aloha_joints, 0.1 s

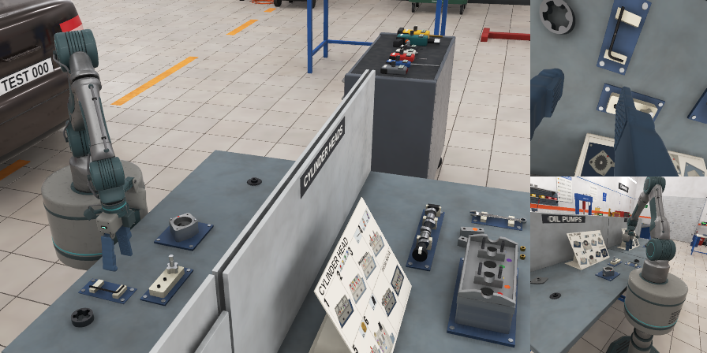R joints 22 27 109 3 47 -51, 499 -182 145, -2 5 -100, -45 89 6, 65. Torso joints 207. Base. Camera 1766 -834 1076, -65 60 -46, 70 72 -4
[0.392, 0.477, 1.895, 0.057, 0.812, -0.897, 0.72, 0.207, 0.000, 0.000, 0.000]

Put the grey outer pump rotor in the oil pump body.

[0.476, 0.547, 1.868, 0.043, 0.790, -1.138, 0.72, 0.207, 0.000, 0.000, 0.000]
